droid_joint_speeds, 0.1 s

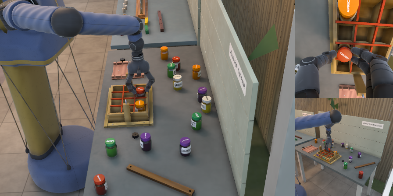R joints 107 36 -121 116 -66 4 -29, 673 -179 90, 0 0 -100, -96 -26 0, 43, tips 0 -33 177, 15 32 178, -15 32 178. Torso joints 695. Base. Camera 1214 -1734 1185, -25 78 -58, 96 27 -6

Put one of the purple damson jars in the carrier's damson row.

[0.06, 0.01, 0.03, 0.02, -0.05, 0.06, 0.01, 0.71, 0.000, 0.000, 0.000, 0.000, 0.000, 0.000, 0.000, 0.000, 0.000, 0.001, 0.000, 0.000, 0.00]
